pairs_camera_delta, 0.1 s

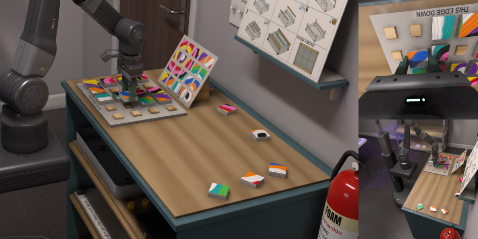R -173 -86 2007, -8 89 45, -46 -43 78, 49. Base. Camera 905, 7 -89 -45

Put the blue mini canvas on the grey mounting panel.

position x=+0 y=+4 z=+2 rotation rx=-0.1 ry=+0.0 rz=+0.0 grip=-9 | base forward=+0 left=+0 turn_left=+0.0
